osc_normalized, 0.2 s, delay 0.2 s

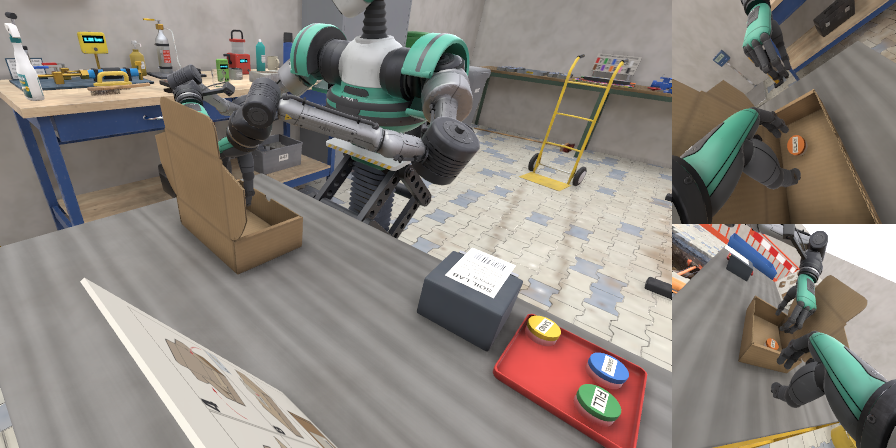R 499 -103 105, 10 28 -95, 34 89 30, 30, tips 15 24 124, 23 69 126, 6 69 125, -10 40 66, -21 39 59. L 541 83 97, 0 0 -100, -16 99 0, 60, tips 14 -9 124, 24 -84 125, 6 -84 125, -10 -41 66, -22 -39 59. Base. Camera 871 670 409, -64 -59 -49, -70 71 7

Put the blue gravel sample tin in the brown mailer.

[0.000, 0.000, 0.000, 0.000, 0.000, 0.000, 0.39, 0.000, 0.000, 0.000, 0.000, 0.000, 0.000, 0.000, 0.000, 0.000, 0.000, 0.000, 0.000, 0.000, 0.000, 0.000, -0.106, 0.356, 0.027, 0.004, -0.017, 0.267, -0.25, 0.000, 0.000, 0.000, 0.000, 0.000, 0.000, 0.000, 0.000, 0.000, 0.000, 0.000, 0.000, 0.000, 0.000, 0.000, 0.000, 0.000, 0.000]
